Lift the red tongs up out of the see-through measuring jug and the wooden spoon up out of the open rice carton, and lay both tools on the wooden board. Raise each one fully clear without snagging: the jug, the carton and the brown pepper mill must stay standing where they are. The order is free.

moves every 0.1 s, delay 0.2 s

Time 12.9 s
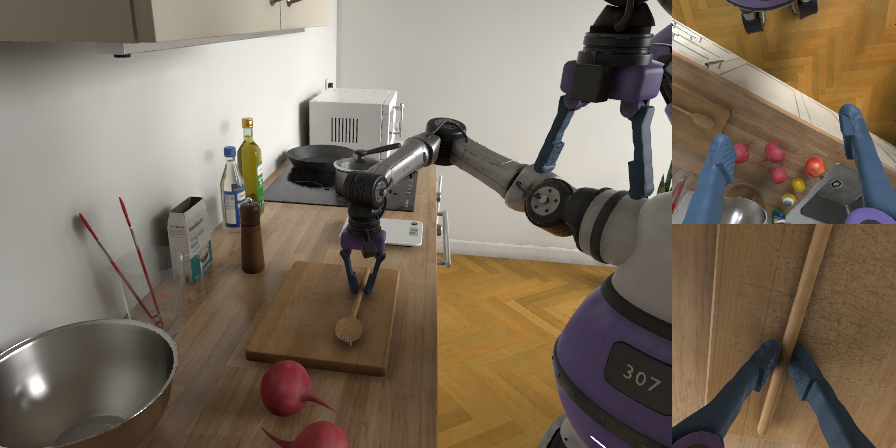C522 R516634486499600493402500520011e566570552 L574544392500600500557500418100e641517359

hold
hold
hold
hold
hold
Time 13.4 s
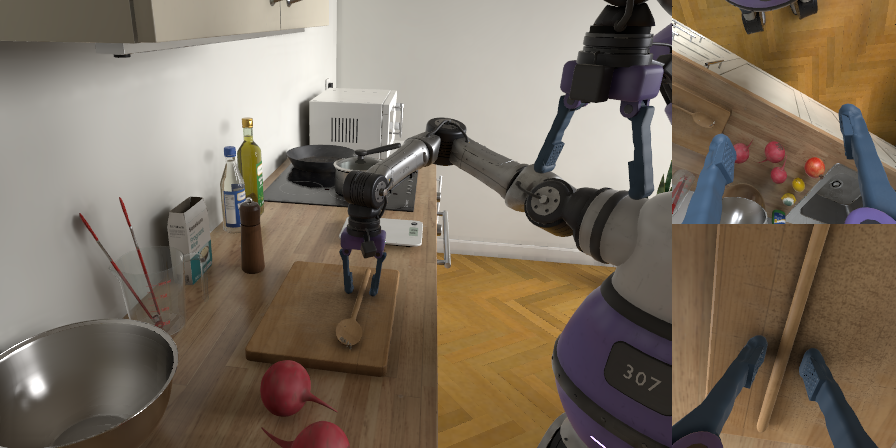C522 R516634486499600493402500520034e566569552 L574544392500600500557500418100e641517359

hold
hold
hold
hold
hold
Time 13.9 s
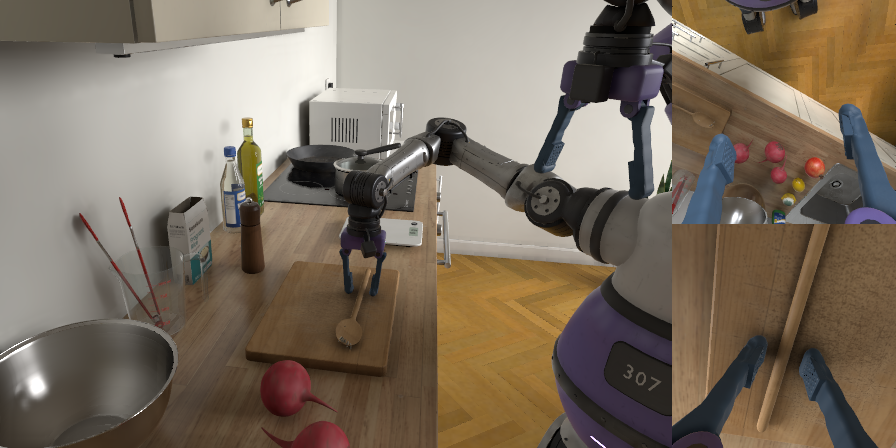C522 R516634486499600493402500520034e566569552 L574544392500600500557500418100e641517359

hold
hold
hold
hold
hold
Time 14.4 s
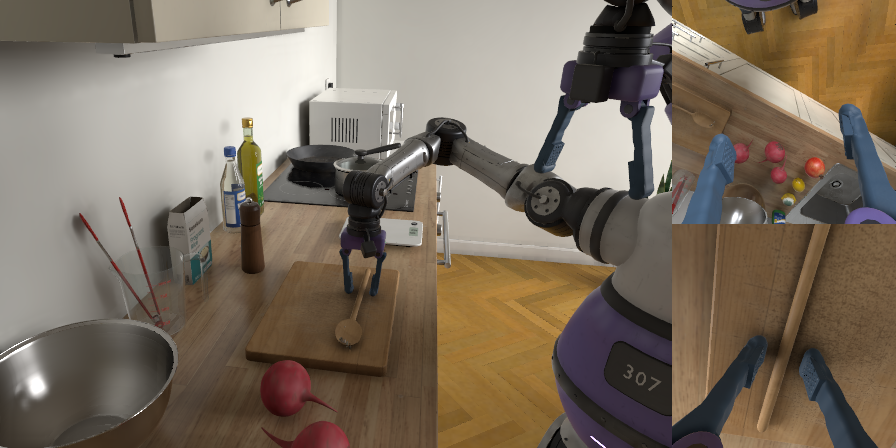C522 R516634486499600493402500520034e566569552 L574544392500600500557500418100e641517359

hold
hold
hold
hold
hold
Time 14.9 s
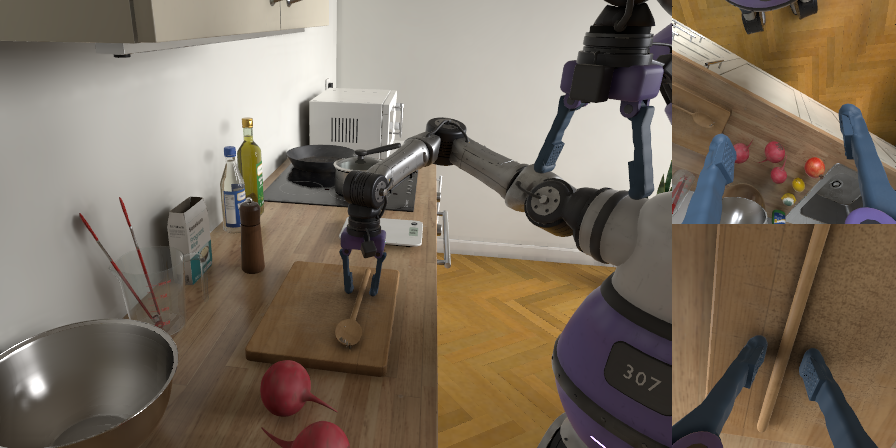C522 R516634486499600493402500520034e566569552 L574544392500600500557500418100e641517359

hold
hold
hold
hold
hold
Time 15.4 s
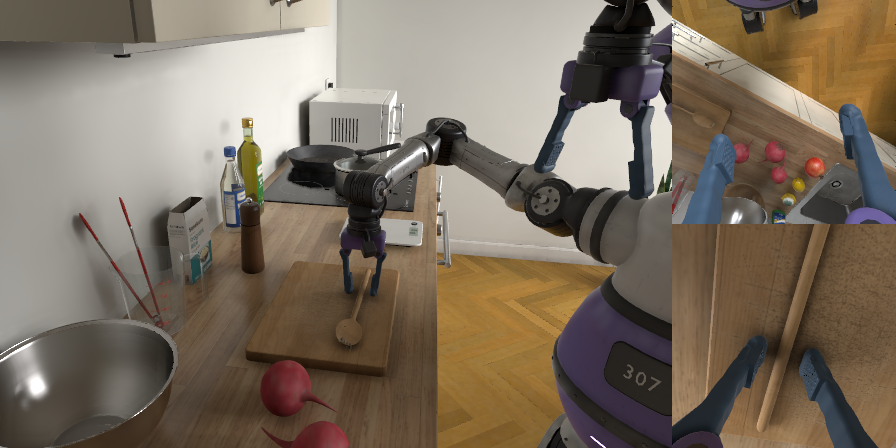C522 R516634486499600493402500520034e566569552 L574544392500600500557500418100e641517359

hold
hold
hold
hold
hold
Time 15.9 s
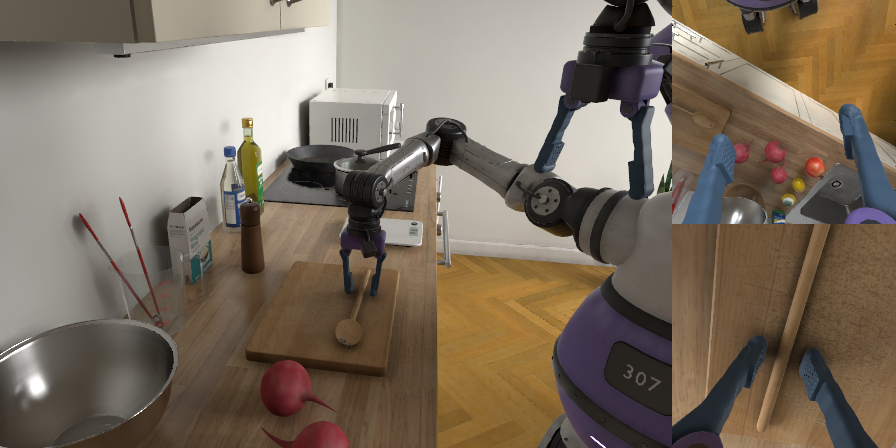C522 R516634486499600493402500520034e566569552 L574544392500600500557500418100e641517359

hold
hold
hold
hold
hold
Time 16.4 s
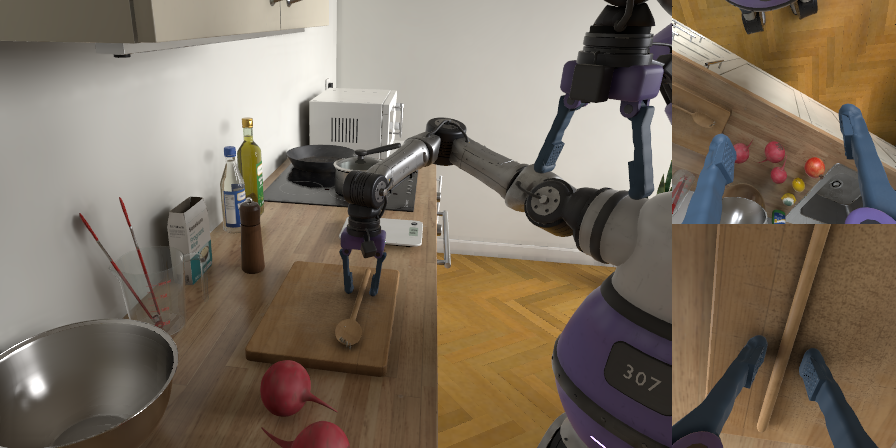C522 R516634486499600493402500520034e566569552 L574544392500600500557500418100e641517359

hold
hold
hold
hold
hold
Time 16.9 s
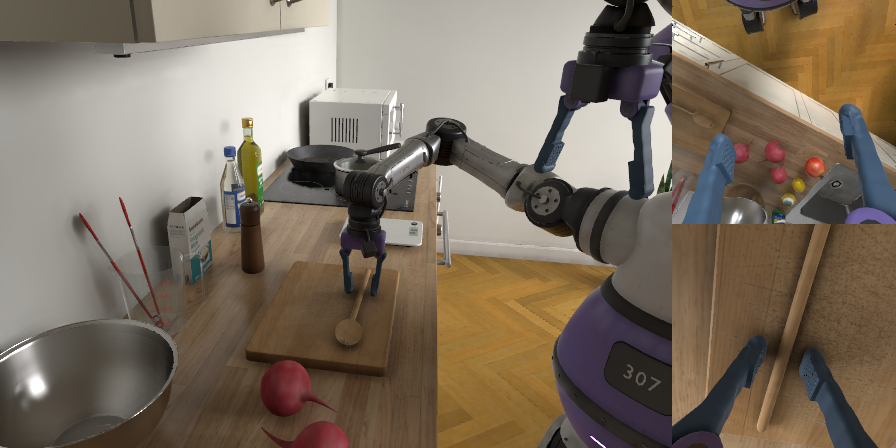C522 R516634486499600493402500520034e566569552 L574544392500600500557500418100e641517359

hold
hold
hold
hold
hold
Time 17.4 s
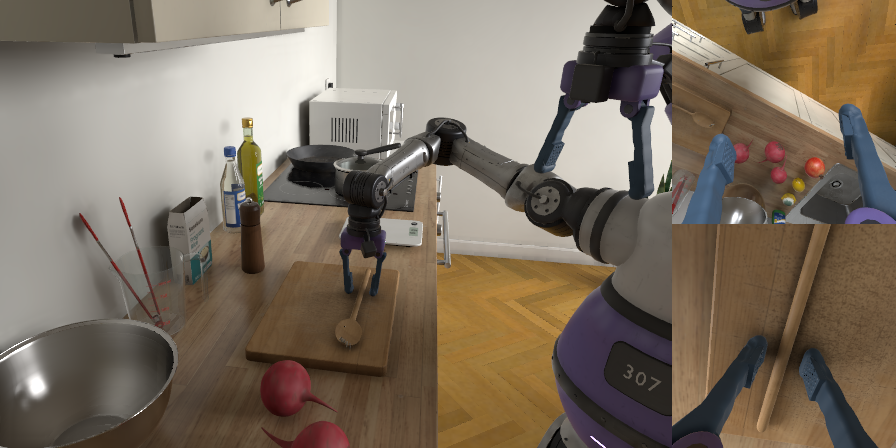C522 R516634486499600493402500520034e566569552 L574544392500600500557500418100e641517359

hold
hold
hold
hold
hold
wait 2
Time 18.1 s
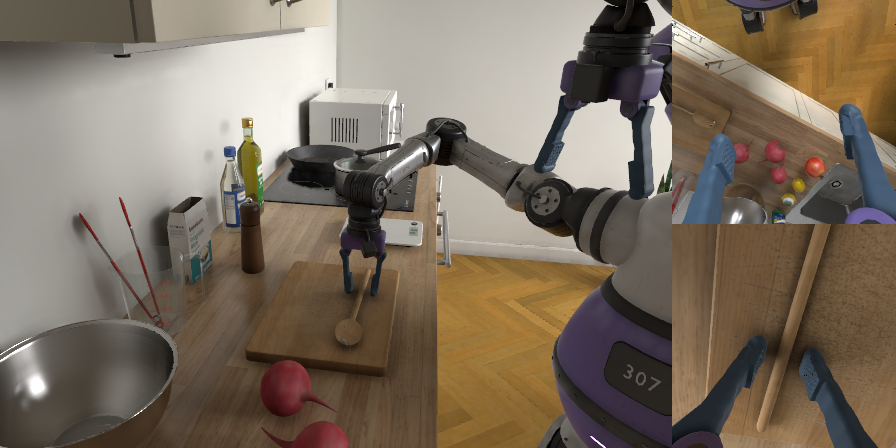C522 R516634486499600493402500520034e566569552 L574544392500600500557500418100e641517359

hold
hold
hold
hold
hold
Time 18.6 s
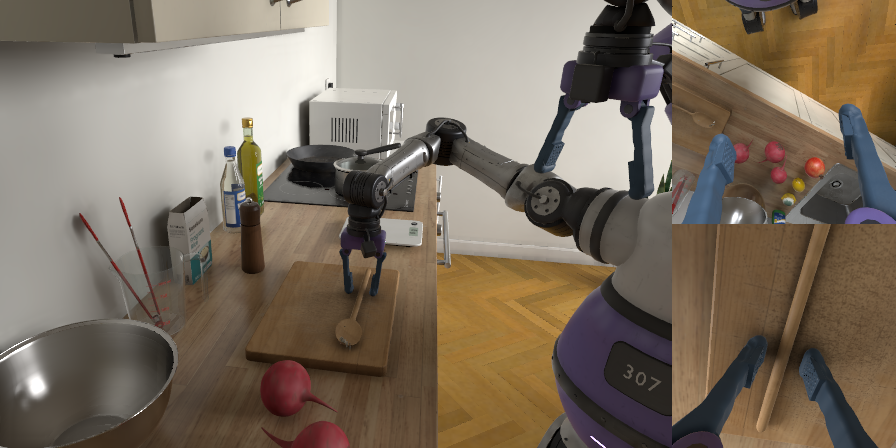C522 R516634486499600493402500520034e566569552 L574544392500600500557500418100e641517359

hold
hold
hold
hold
hold
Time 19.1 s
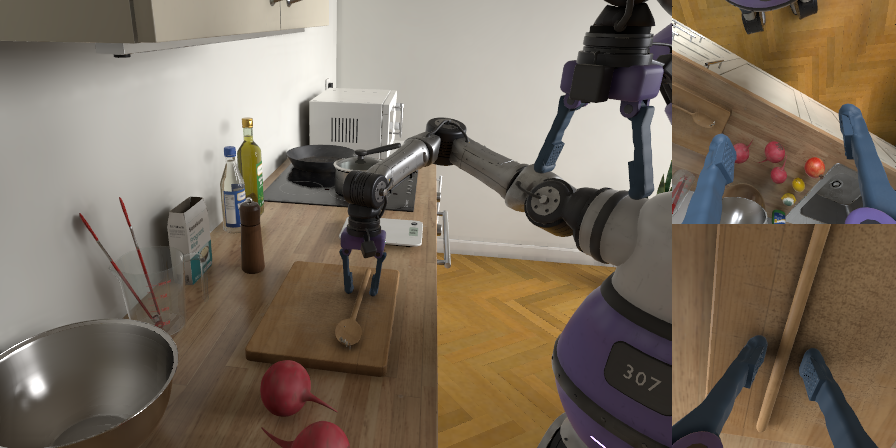C522 R516634486499600493402500520034e566569552 L574544392500600500557500418100e641517359

hold
hold
hold
hold
hold
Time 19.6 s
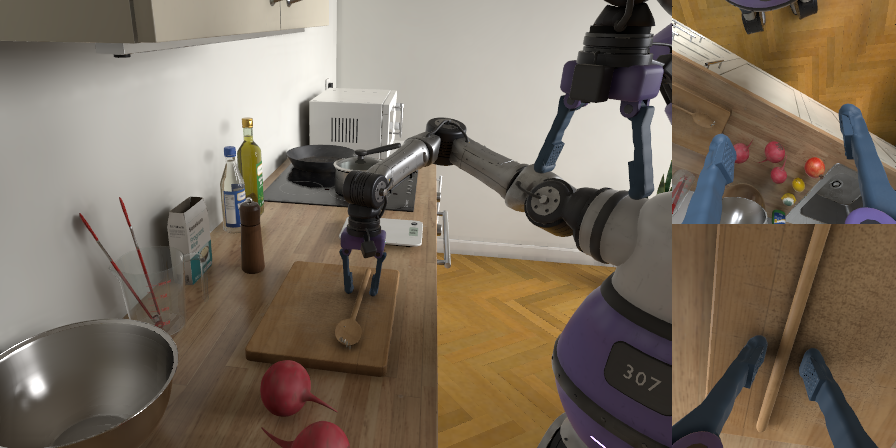C522 R516634486499600493402500520034e566569552 L574544392500600500557500418100e641517359

hold
hold
hold
hold
hold
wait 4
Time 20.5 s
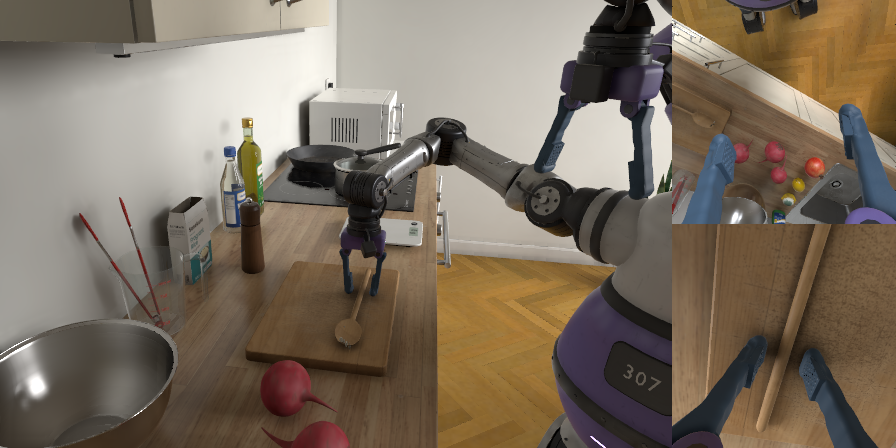C522 R516634486499600493402500520034e566569552 L574544392500600500557500418100e641517359

hold
hold
hold
hold
hold
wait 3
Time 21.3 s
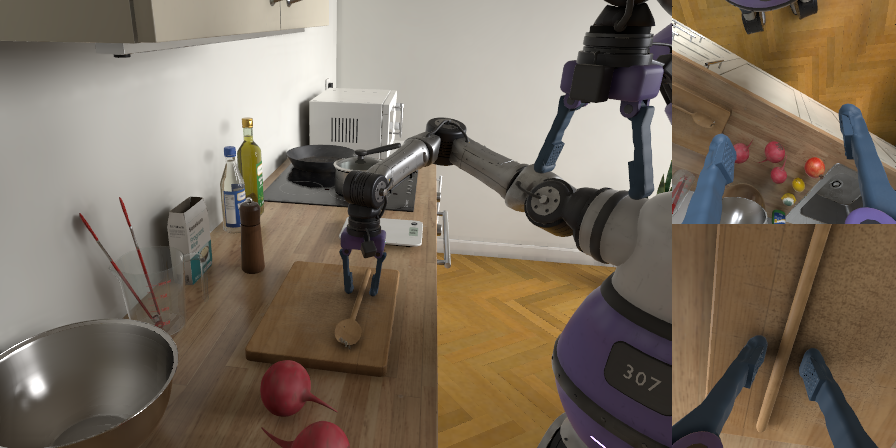C522 R516634486499600493402500520034e566569552 L574544392500600500557500418100e641517359

hold
hold
hold
hold
hold
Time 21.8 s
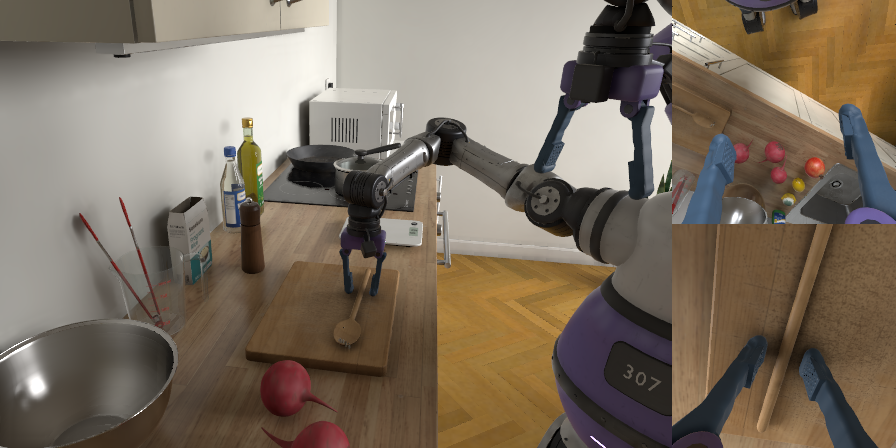C522 R516634486499600493402500520034e566569552 L574544392500600500557500418100e641517359

hold
hold
hold
hold
hold
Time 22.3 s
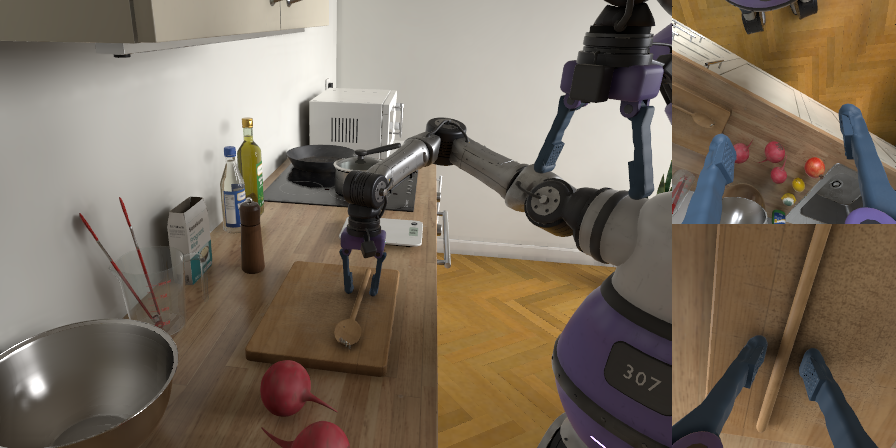C522 R516634486499600493402500520034e566569552 L574544392500600500557500418100e641517359

hold
hold
hold
hold
hold
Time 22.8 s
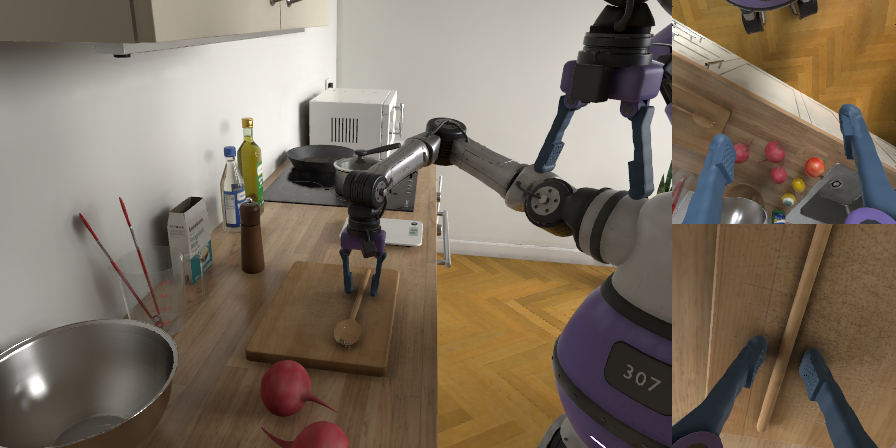C522 R516634486499600493402500520034e566569552 L574544392500600500557500418100e641517359

hold
hold
hold
hold
hold
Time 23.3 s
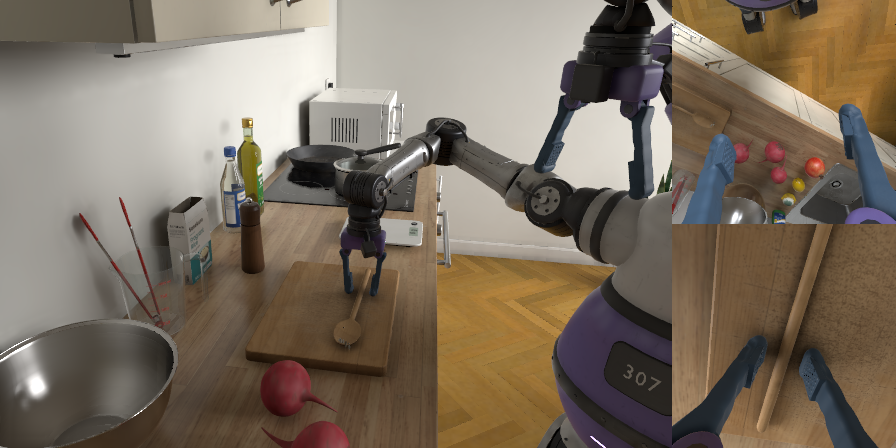C522 R516634486499600493402500520034e566569552 L574544392500600500557500418100e641517359

hold
hold
hold
hold
hold
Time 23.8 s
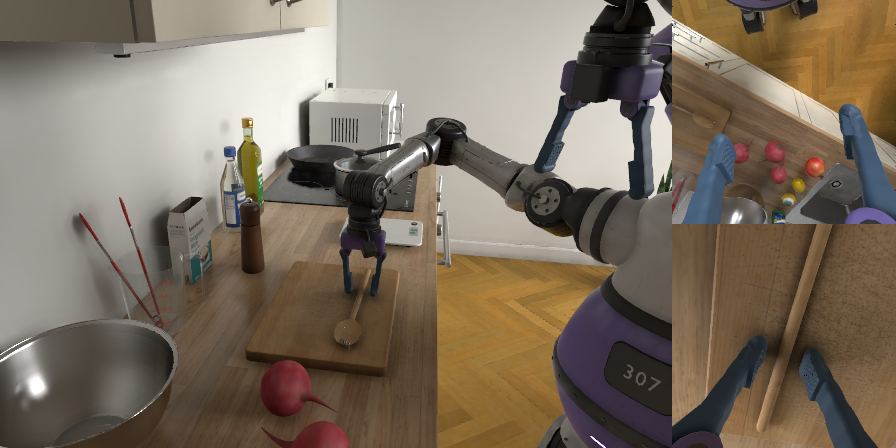C522 R516634486499600493402500520034e566569552 L574544392500600500557500418100e641517359

hold
hold
hold
hold
hold
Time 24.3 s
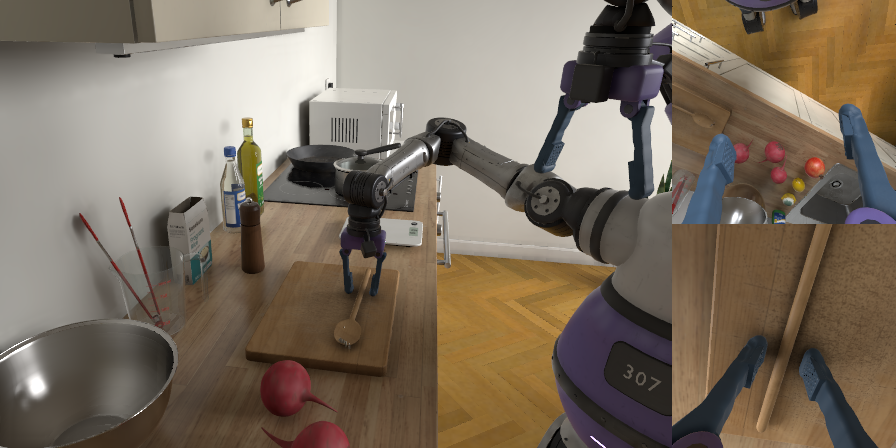C522 R516634486499600493402500520034e566569552 L574544392500600500557500418100e641517359

hold
hold
hold
hold
hold
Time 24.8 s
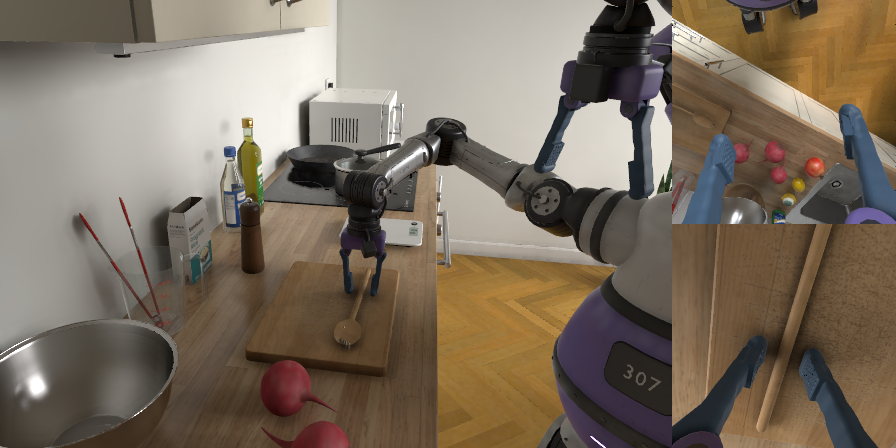C522 R516634486499600493402500520034e566569552 L574544392500600500557500418100e641517359

hold
hold
hold
hold
hold
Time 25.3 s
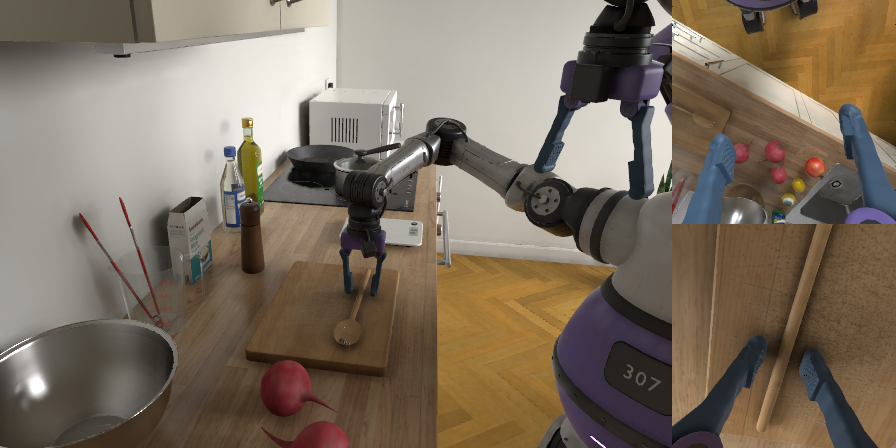C522 R516634486499600493402500520034e566569552 L574544392500600500557500418100e641517359

hold
hold
hold
hold
hold
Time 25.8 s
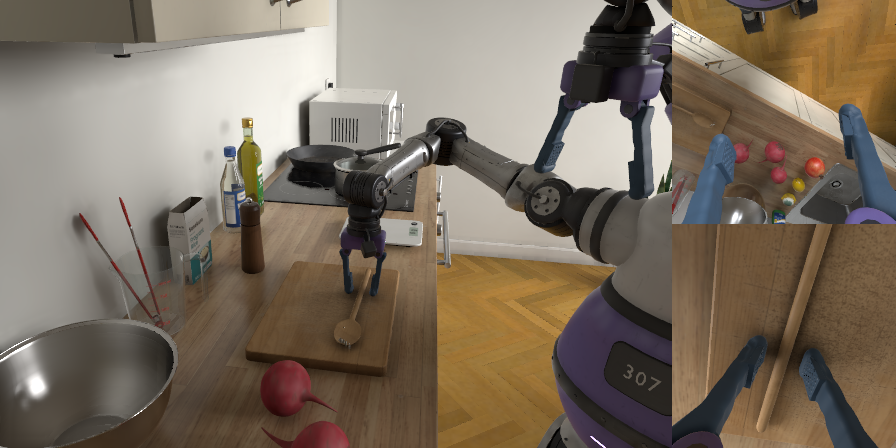C522 R516634486499600493402500520034e566569552 L574544392500600500557500418100e641517359

hold
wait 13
R500496499500500500522
R500491499499500501500
R499485499497500502500
R497480499495501503500
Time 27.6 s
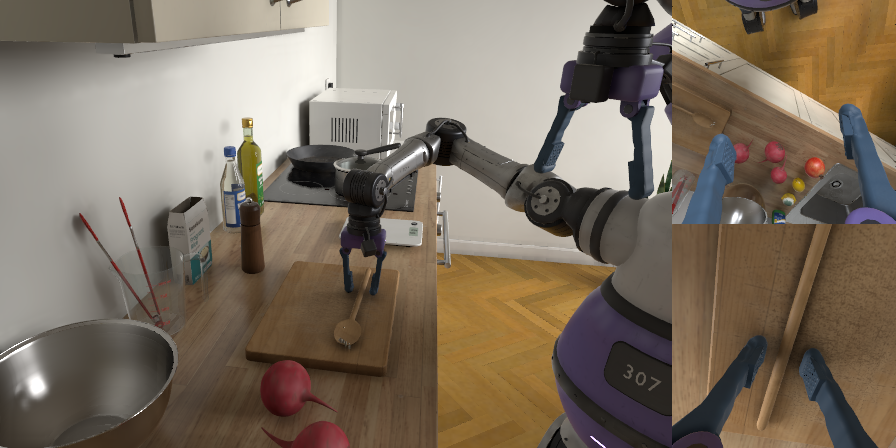C522 R516633486499600493402500520034e566570552 L574544392500600500557500418100e641517359

R493477497490503506500
R489475496486503509500
R485476494483504511500
R479479493480505513500
R474482492478505514500
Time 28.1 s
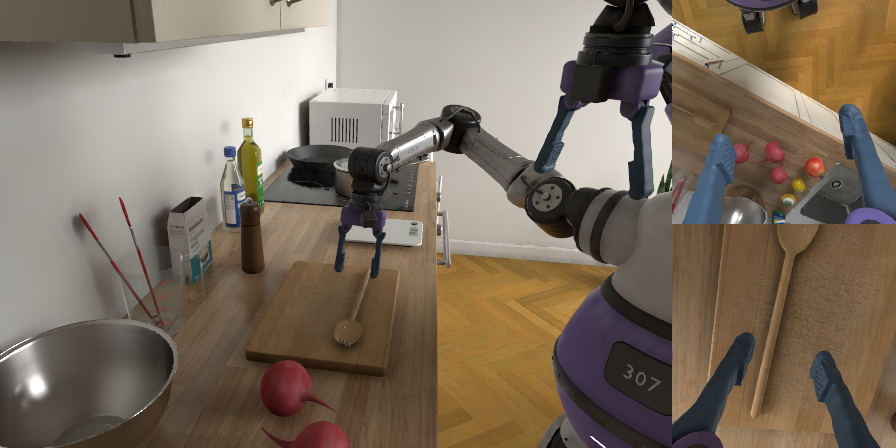C522 R512621484486596475403493524056e574563555 L574544392500600500557500418100e641517359

R470482492478505515500
R465482491478506515500
R461482491478507515500
R457482491479507514500
R454481491480507513500
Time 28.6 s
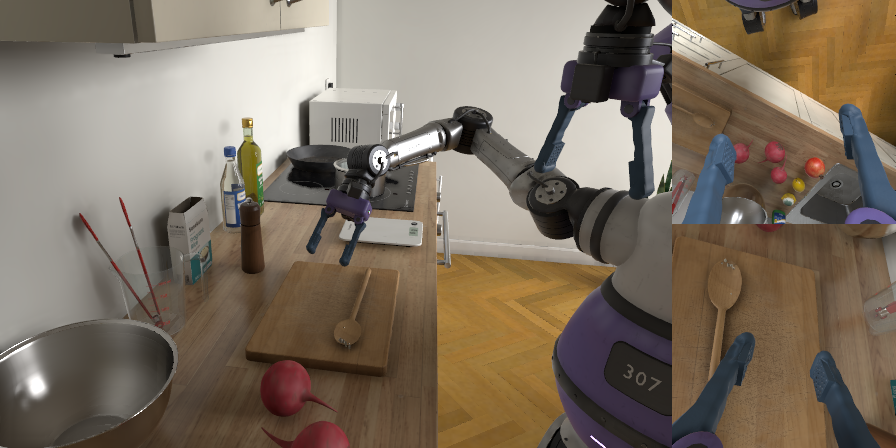C522 R495610480459571443411480540056e582564559 L574544392500600500557500418100e641517359

R451481492482508512500
R449482492483509510500
R448482493485509508500
R448482494487509505500
R449483494488510502500
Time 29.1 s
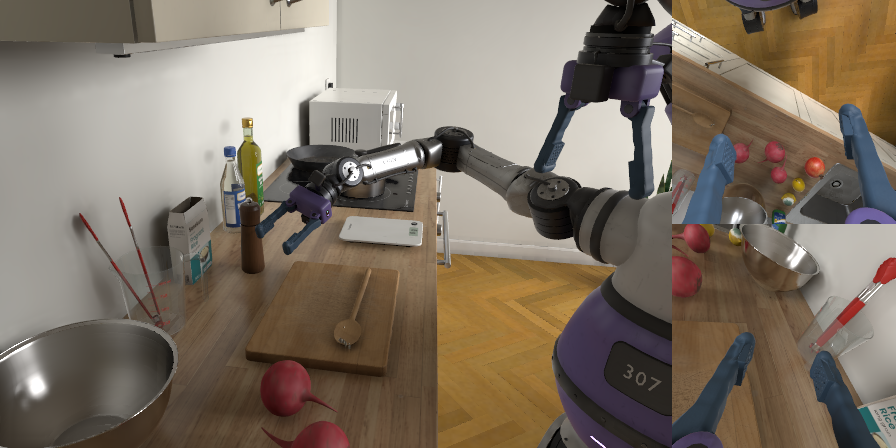C522 R469600475437537431423480560056e572575557 L574544392500600500557500418100e641517359

R449485495490511500500
R452488495492512498500
R456491495493513496500
R463494496495512496500
R471497496496510496500e480506478
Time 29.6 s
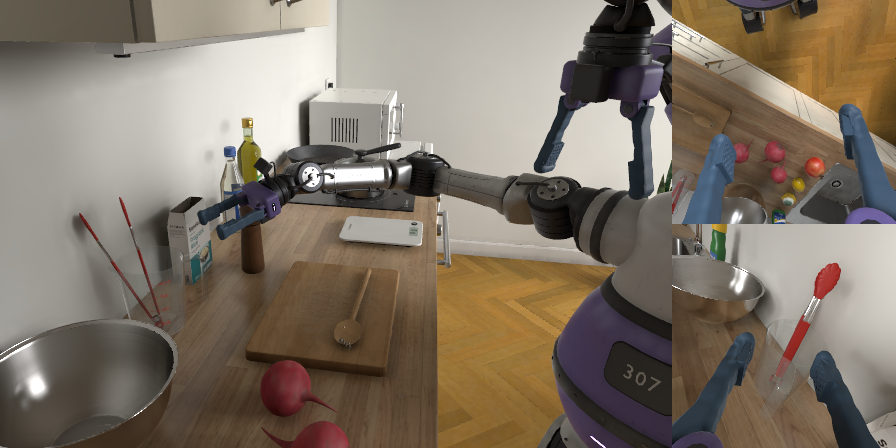C522 R441591472424523439436492577056e554588546 L574544392500600500557500418100e641517359

R481499497498507496500
R489500498499505497500
R495501499
hold
hold
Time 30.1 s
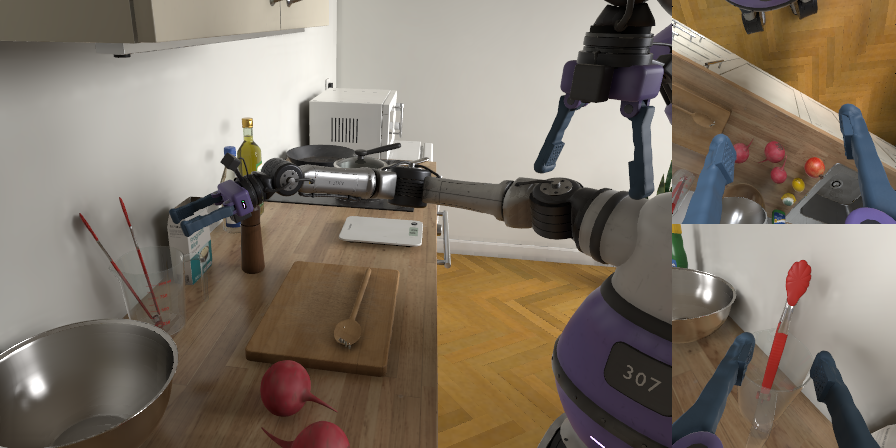C522 R429590470418525449447500585056e544592535 L574544392500600500557500418100e641517359

hold
hold
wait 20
R494503497
R487507493
R478511486500501500500
